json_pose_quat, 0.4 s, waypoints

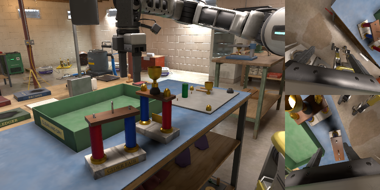R 475 -77 1115, 1 0 -100, -70 72 0, 68. L 396 289 1262, 0 0 -100, 0 -100 0, 110. Base. Camera 316 516 1245, 19 -93 -30, -98 -19 -3
{"right": {"position": [0.475, -0.077, 1.115], "rotation": [0.006, -0.377, 0.926, 0.000], "gripper": 0.068}, "left": {"position": [0.396, 0.289, 1.262], "rotation": [0.000, 1.000, 0.000, 0.001], "gripper": 0.110}, "base": [0.000, 0.000, 0.000]}

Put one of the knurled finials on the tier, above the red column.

{"right": {"position": [0.413, -0.212, 1.160], "rotation": [0.001, -0.440, 0.898, 0.001]}, "left": {"position": [0.395, 0.289, 1.262]}}
